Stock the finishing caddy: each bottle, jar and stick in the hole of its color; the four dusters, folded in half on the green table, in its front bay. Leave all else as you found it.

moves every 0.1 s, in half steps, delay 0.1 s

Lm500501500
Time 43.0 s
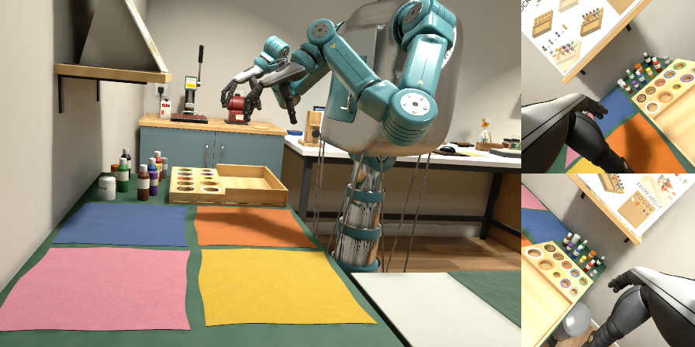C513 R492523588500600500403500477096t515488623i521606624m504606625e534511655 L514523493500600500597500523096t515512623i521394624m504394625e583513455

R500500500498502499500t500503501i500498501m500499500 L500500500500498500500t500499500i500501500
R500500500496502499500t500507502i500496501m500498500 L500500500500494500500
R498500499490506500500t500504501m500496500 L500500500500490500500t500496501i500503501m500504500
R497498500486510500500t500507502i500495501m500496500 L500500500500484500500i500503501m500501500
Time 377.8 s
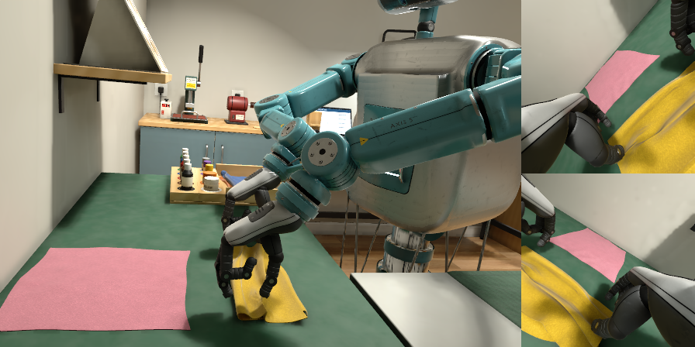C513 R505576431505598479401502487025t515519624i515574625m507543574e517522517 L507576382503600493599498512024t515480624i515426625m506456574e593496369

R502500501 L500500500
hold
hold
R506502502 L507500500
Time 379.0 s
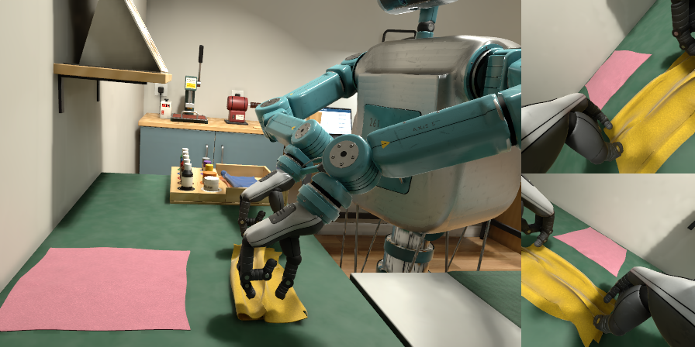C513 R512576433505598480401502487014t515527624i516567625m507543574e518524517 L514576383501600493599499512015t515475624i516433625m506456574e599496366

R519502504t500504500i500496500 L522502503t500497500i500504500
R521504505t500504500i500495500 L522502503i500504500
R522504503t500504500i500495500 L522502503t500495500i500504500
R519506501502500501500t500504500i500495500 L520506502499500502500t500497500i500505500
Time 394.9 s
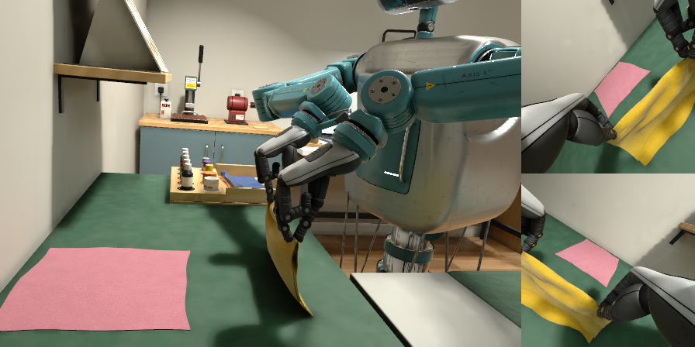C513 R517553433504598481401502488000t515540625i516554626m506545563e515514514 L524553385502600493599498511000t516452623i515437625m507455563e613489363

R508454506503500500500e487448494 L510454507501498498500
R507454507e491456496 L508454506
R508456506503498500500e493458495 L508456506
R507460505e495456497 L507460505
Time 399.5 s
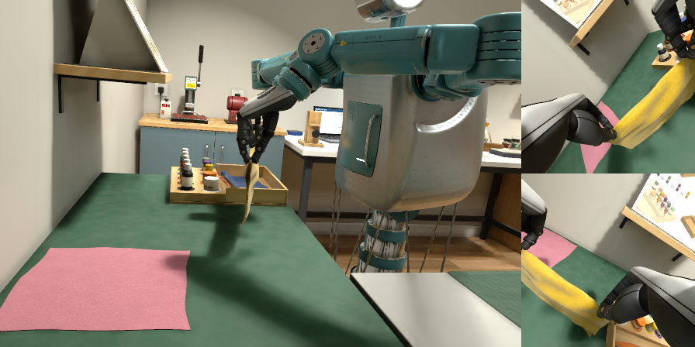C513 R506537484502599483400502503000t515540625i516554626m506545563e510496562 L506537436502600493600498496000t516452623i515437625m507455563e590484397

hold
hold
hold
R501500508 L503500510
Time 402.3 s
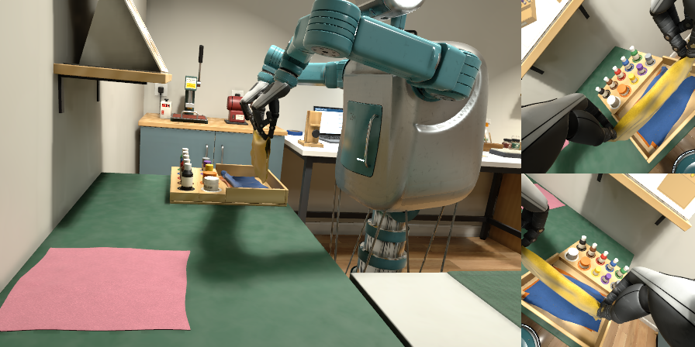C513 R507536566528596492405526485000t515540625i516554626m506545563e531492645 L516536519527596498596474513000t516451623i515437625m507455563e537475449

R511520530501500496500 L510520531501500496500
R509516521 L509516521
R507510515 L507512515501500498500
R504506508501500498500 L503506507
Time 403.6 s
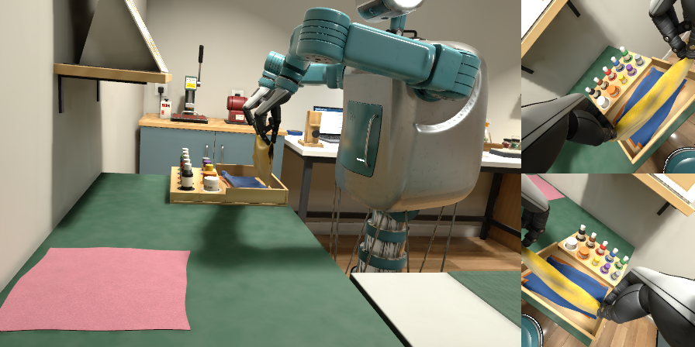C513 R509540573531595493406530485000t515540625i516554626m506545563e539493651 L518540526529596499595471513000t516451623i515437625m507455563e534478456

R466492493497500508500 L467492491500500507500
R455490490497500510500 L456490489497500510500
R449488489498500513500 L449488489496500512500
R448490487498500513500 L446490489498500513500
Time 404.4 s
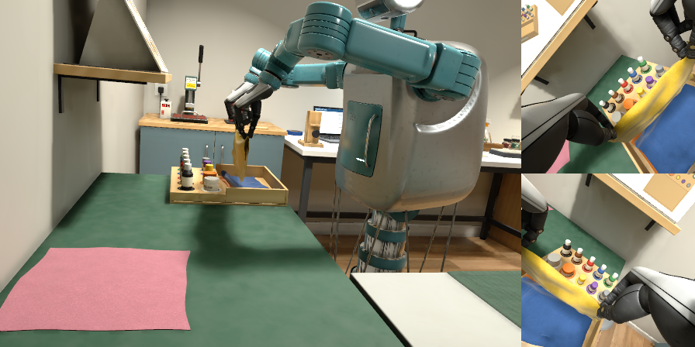C513 R491537569518598489402516485000t515540625i516554626m506545563e533494646 L501537522516599496598485515000t516451623i515437625m507455563e535476456

R466520493499500509500 L467518494499500509500
R467520494499500509500 L470520494498500506500
R475522494498500506500 L475522494498500506500
R485526497 L485526497
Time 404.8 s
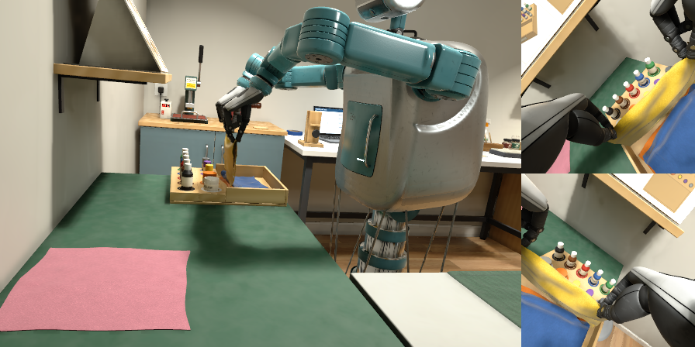C513 R484541567512599489402510485000t515540625i516554626m506545563e531496645 L494541520511599495598490515000t516452623i515437625m507455563e534478457

R503528500 L502530501500500500500
R517530504501500498500 L517530504502500497500
R525530506501500496500 L525528506502500497500
R527530504501500496500 L527530504501500496500
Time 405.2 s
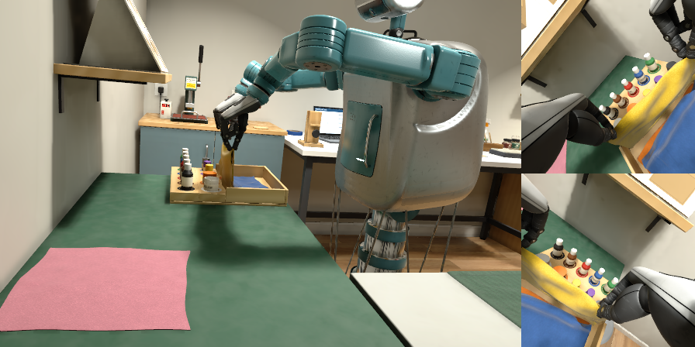C513 R484547567511599489402510484000t515540625i516554626m506545563e531498644 L493547520510599495598491515000t516452623i515437625m507455563e534482457

R525530506502500494500 L525530506501500496500e499510502
R525530506502500494500 L525530506502500494500e498510506
R525530506501500496500 L525530506502500494500
R525530506501500496500 L525530506502500494500
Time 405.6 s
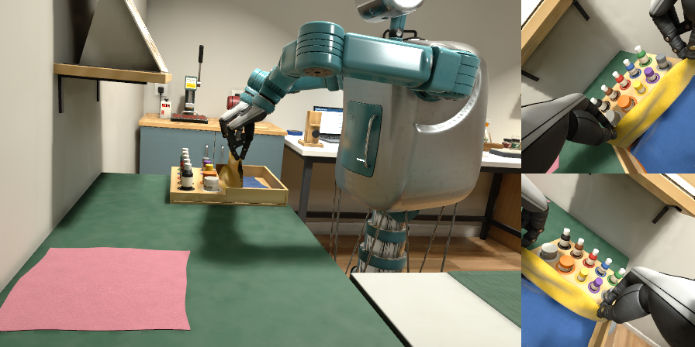C513 R489554568515598489402513485000t515540625i516554626m506545563e533500646 L499553521514599496598487515000t516451623i515437625m507455563e533485457

R525528506502500494500 L524530505501500496500
R524528505500500493500e505496506 L524528505499500494500
R523526506e507496505 L524526505500500493500
R521522505501500496500e507504505 L523522506
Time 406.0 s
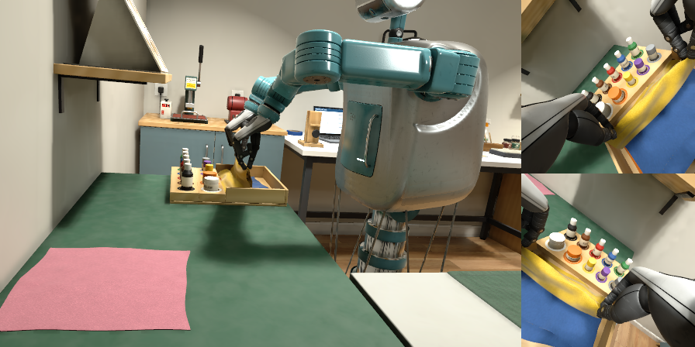C513 R495560569519598490403518485000t515540625i516554626m506545563e535501647 L504560522517598497597483515000t516451623i515437625m507455563e533488458

R522522503502500494500 L523522506501502496500
R522520503502500494500 L522522503501500496500
R521520505501500496500 L522520503502500494500
R521522505501500496500 L521520505
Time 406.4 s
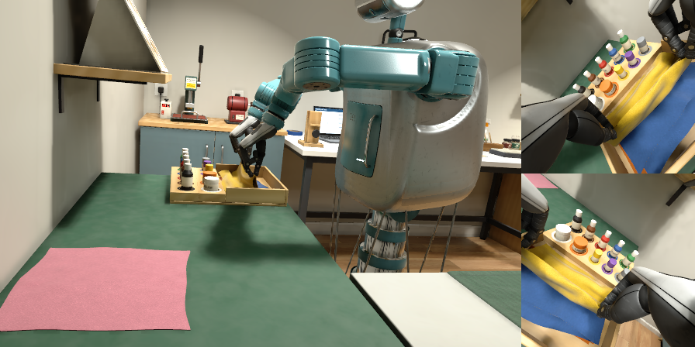C513 R499565570523597491403521485000t515540625i516554626m506545563e536502648 L509565524521598497597479514000t516451623i515437625m507455563e533492458

R521522505501500496500 L521522505501500496500
R524522505502500494500 L521522505502500494500
R524520505502500494500 L521520505502500494500
R521520505501500496500 L522520503501500496500
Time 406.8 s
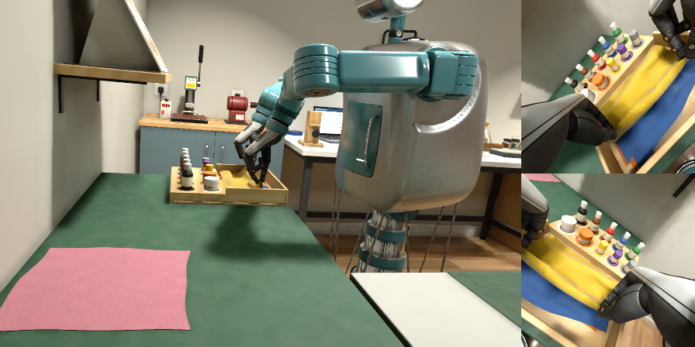C513 R504569572526596491404525485000t515540625i516554626m506545563e538503649 L514569525525597498596476514000t516451623i515437625m507455563e533495459

R521522505501500496500 L522522503501500496500e501508506
R521522505501500496500 L521522505501500496500
R518518503501498496500 L517516504501500496500
R512512504 L513512502
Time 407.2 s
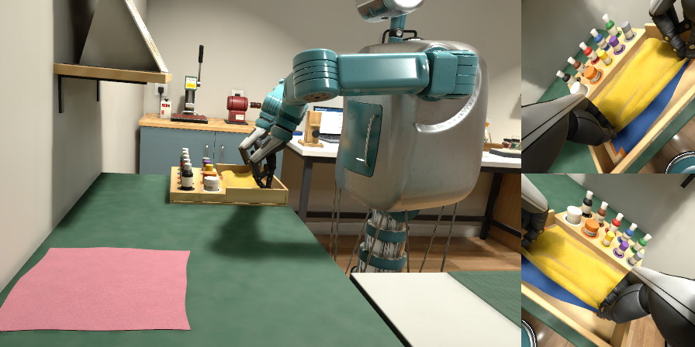C513 R509574573529595492405528485000t515540625i516554626m506545563e539504649 L519574526528596499595472514000t516451623i515437625m507455563e533497460

R506506502501500498500 L509508501
hold
L500500500
hold
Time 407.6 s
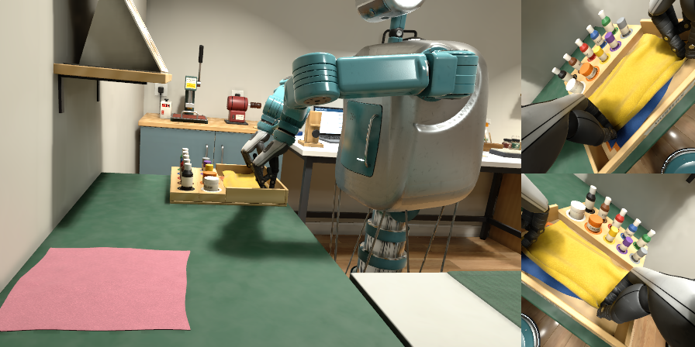C513 R511575573531595493406530485000t515540625i516554626m506545563e539504649 L521575526529596499595471513000t516451623i515437625m507455563e534499460

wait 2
Rt502522492i504479491m500500501 Lt501486494i503520493m500500501
R498498499t501513495i502487495m500499505 L498498499t500497498i502514497m500499503
R496496499t500499498i500500498m500499509 L497496500t500509500i501507499m500501506
Rt500499499i500498499m500501508 L497496500t499513501i500503500m499502509
R497498500t500493500i500504499m500500503 L498498499t499514501i500499500m499501507
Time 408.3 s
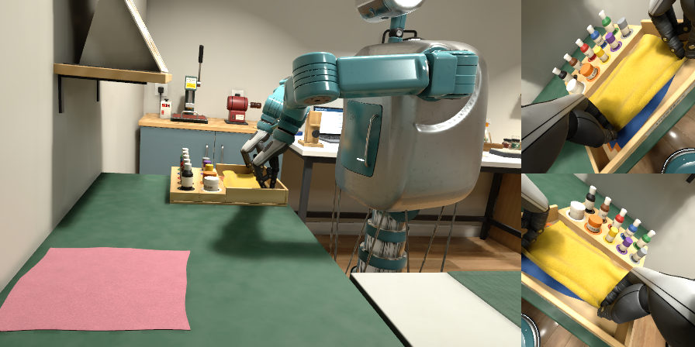C513 R511575573531595493406530485000t515541625i516556626m506544568e539504649 L520575526529596499595471513000t516455624i516440626m507455566e533498460

R498498499t500494500i500503499m500500502 L497498498t499509500i500499500m500500505
R498496499t500491500i499507499m500499503 Lt500505500i500497500m500500502
R497496500t500497500i499503500m500500502 L497498500
R497496500t500496500i499505500m500500501 L497496500t500502500i499496500
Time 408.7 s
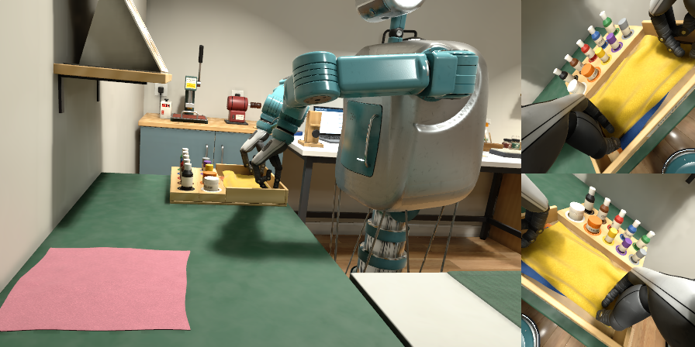C513 R510574573531595493406530485002t515534624i516559625m506544573e539504649 L520574526529596499595471513004t515468624i516440625m506456574e533498460

R496496499499500502500t500497500i499504500 L496494499t500502500
R495488497498500503500t500496500i500505500 L495486497500500503500t500504500i499496500
R494478498499500504500 L494478498498500506500t500503500i500497500
R494474498500500507500t500496500i500504500 L492474497497500508500t500504500i500496500
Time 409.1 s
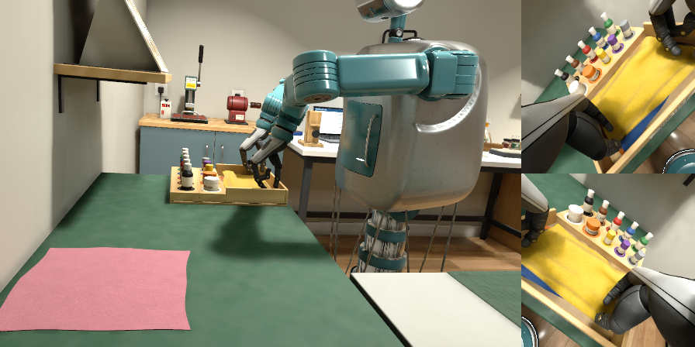C513 R509573573530595492405528485010t515529624i515564625m506544574e539504649 L519573525529596499595472513009t515471624i515436625m506456574e533497459

R492472497499500509500 L492472497500500507500t500502500
R491472496497500508500t500496500i499504500 L491470496500500507500t501504500i500496500
R492472497498500506500t500496500 L492472497497500508500t501502500
R494476498498500506500i500503500 L494478498498500506500t500504500i500496500
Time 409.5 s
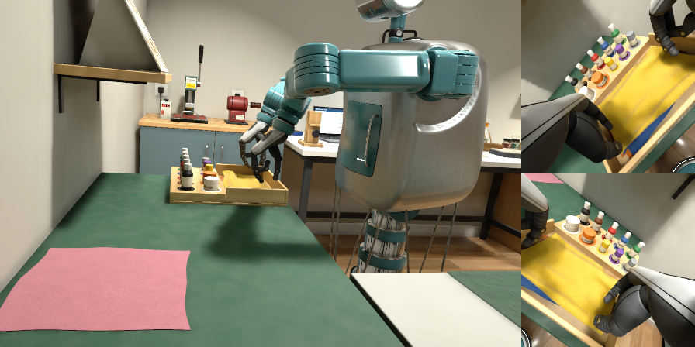C513 R507567572524597491404523484015t515526624i515568625m506544574e540502650 L517567525523597498596477514014t515474624i515432625m506456574e533494458

R496482499499502504500 L496484499499500504500
L497490498t500502500
R500498497
hold
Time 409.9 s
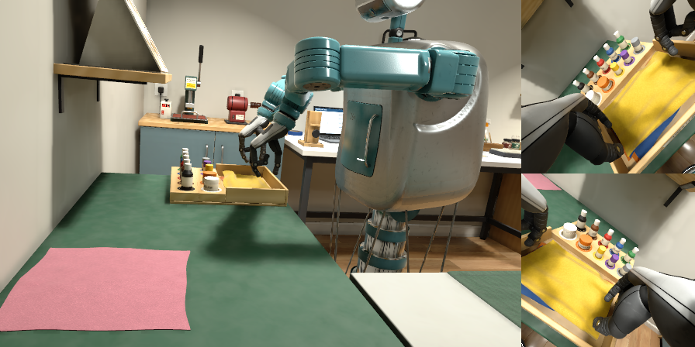C513 R506563572521597490403520485020t515523624i515571625m506544574e540501650 L516563524520598497597481514020t515478624i515429625m506456574e533491458

hold
R499494494500500503500 L500496493499500502500
R496486485499500504500t501498500i500502500 L497488483499500504500t500502500i500499500e502484487
R494476471498500506500 L492476470500500507500e505474476
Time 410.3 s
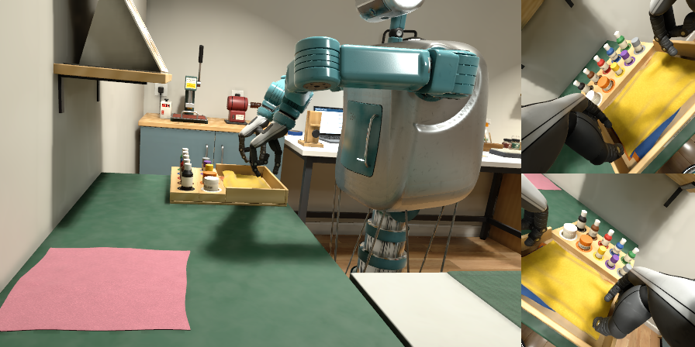C513 R506563571521597490403519485020t515523624i515571625m506544574e539501650 L516563524519598497597481514020t515478624i515428625m506456574e533491458

R492468460497500508500t500497500i500503500 L488466457499500509500t500503500i500497500
R489462443497502510500 L486462444499502509500
R487464429497504510500t500498500e439510444 L484464430497502508500t500502500
R485478414494506508500e432516427 L479480412497504508500
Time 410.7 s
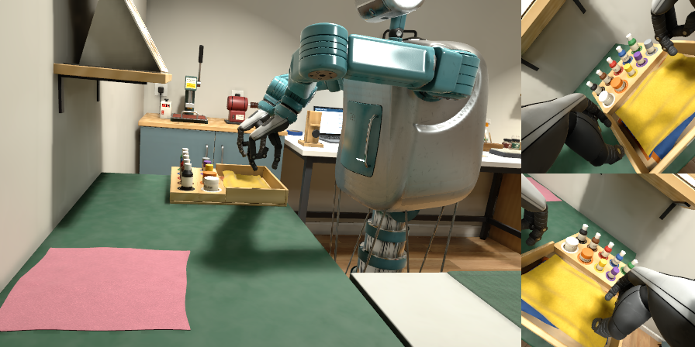C513 R504557563515598489402513485024t515520624i515574625m506544574e533503645 L513556515513599496598487513024t515480624i515426625m506457574e535485450

R486496402492506504500t500499500i500501500 L476498399497506505500i500499500
R486506395490506503500 L475506394496506502500
R488508393490508503500t500499500 L473506393495506504500t500501500e552492417
R486508395490508503500 L475506394497508505500e558492421
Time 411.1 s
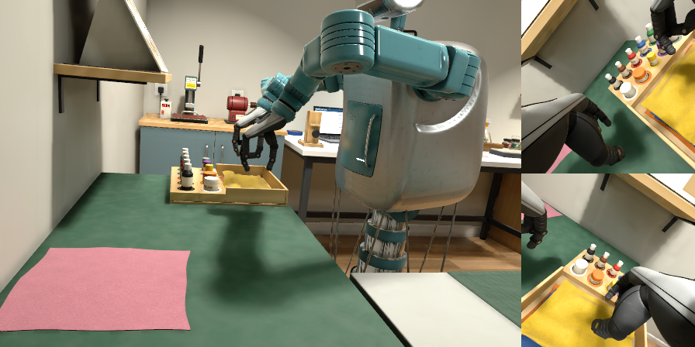C513 R501554542511598483401509489025t515519624i515575625m506544574e519508627 L508554495509599493599491510025t515481624i515425625m506457574e543482432

R486508395490508503500t500498500i500501500 L475506394498508503500t500502500e562496426
R488506393490508503500 L474508391496508502500t500501500e562500436
R488508393490508503500 L474508391495506504500i500499500e563504442
R485506394489508505500 L475506394497506505500e560502450
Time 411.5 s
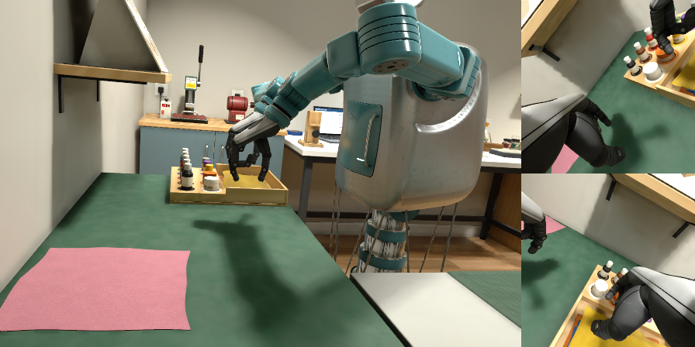C513 R498556519508597476400507495027t515518624i515576625m506544574e511514605 L503556472506599490600494505027t515482624i515425625m506457574e556481416

R485508396489508505500t500499500i500501500e496516406 L475508394498506503500t501501500i500498500e557502457
R486508402490506503500e503508414 L474508398496506502500i500499500
R484508412490506503500e507506424 L473508410495506504500t500501500
R469520436493504503500e508508447 L466518434498504503500
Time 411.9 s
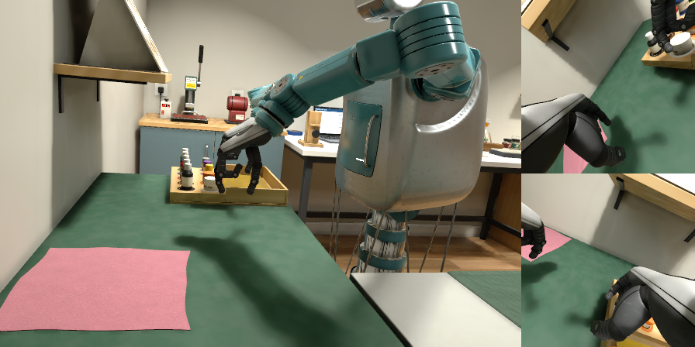C513 R495557496504595469400504500028t515517624i515577625m506544574e510517584 L497557449503599488600497500028t515483624i515423625m506457574e568482406

R453532459e507508466 L451528455499502502500
R446538476e507508480 L444536472
R446536483e506508485 L447538482
R452530488e505504486 L453530486
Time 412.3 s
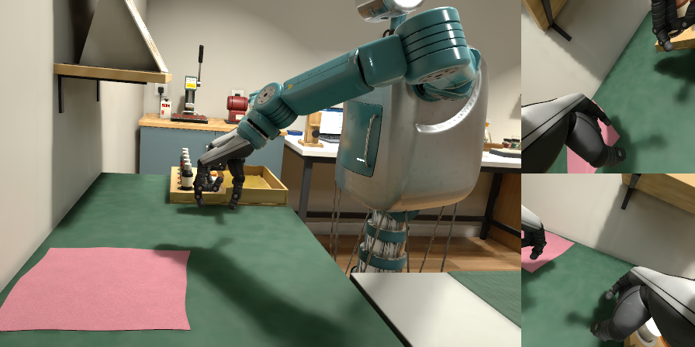C513 R486563486503594467400503502029t515517624i515577625m506544574e512518575 L488563438502599486600498498028t515483624i515423625m506457574e567484407

R463524491 L461524489
R475518494 L473518493
R483512496 L483512496
hold
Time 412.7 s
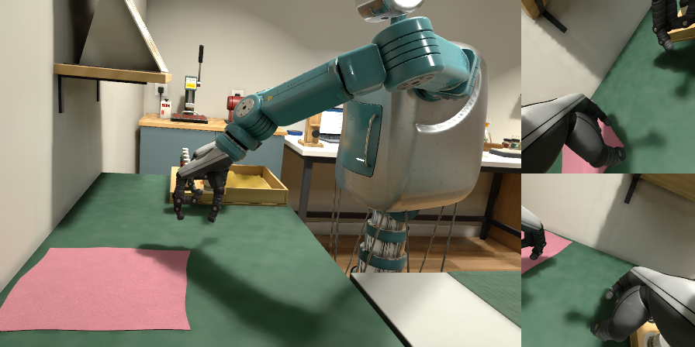C513 R478568483503594467400503501029t515517624i515577625m506544574e513519572 L479569435502599486600498498028t515483624i515423625m506457574e561487411

R497502500
R499500502
hold
B501501500
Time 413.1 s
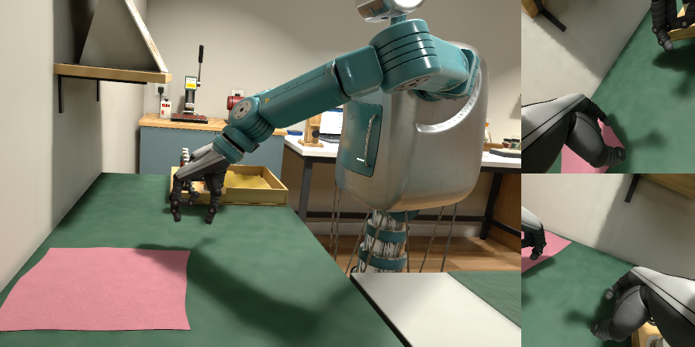C513 R477569483502594466400503501029t515517624i515577625m506544574e513519571 L478569435502599486600498498028t515483624i515423625m506457574e560488412

B505506503
B514516509
B523526516
B531535520
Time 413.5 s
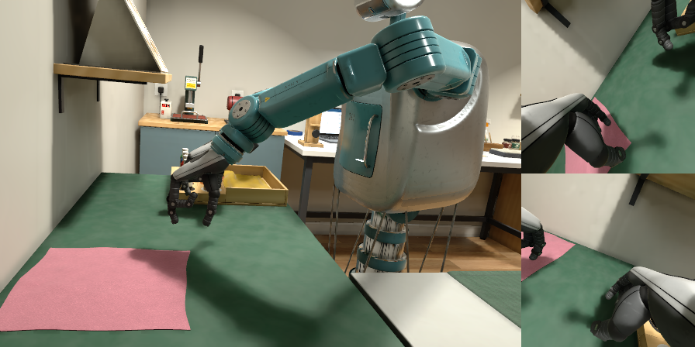C513 R475569476503594466400503500029t515517624i515577625m506544574e511519567 L478569428502599486600498500028t515483624i515423625m506457574e560488408

B536541523
L498500499 B539544525
B538544525
B535540523
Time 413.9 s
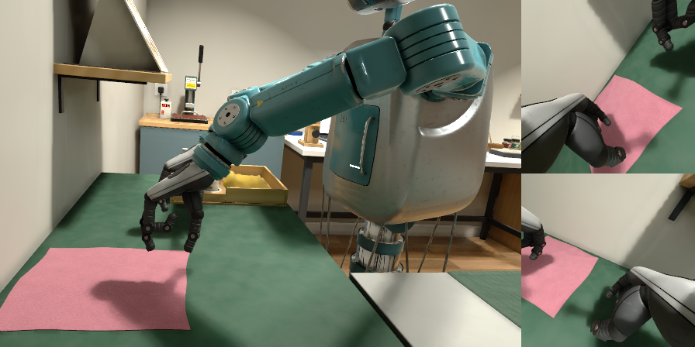C513 R468569444505594467400503492029t515517624i515577625m506544574e498519540 L474569396503599486600498507028t515483624i515423625m506457574e558488384

B529533520
B522524515
B512514508
hold
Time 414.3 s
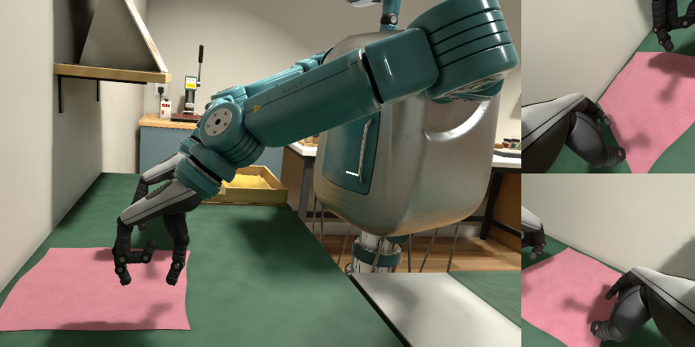C513 R465569420507594467401503487029t515517624i515577625m506544574e489519514 L473569373504599487599498512028t515483624i515423625m506457574e558488363

hold
hold
hold
hold
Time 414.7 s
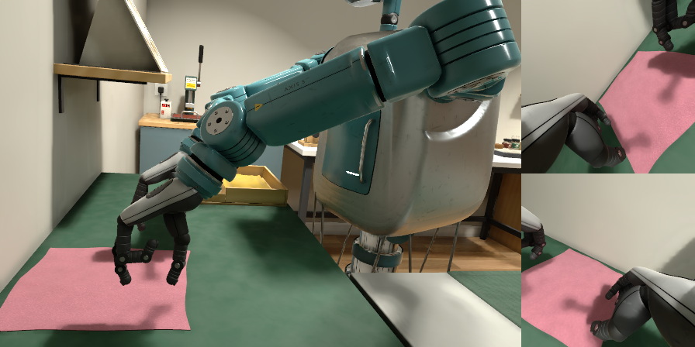C513 R465569421507594467401503487029t515517624i515577625m506544574e488519513 L473569373504599486599498512028t515483624i515423625m506457574e558488362

hold
hold
R493504500 L493504500
R484508498498500499500 L482508497t500499500i500501500
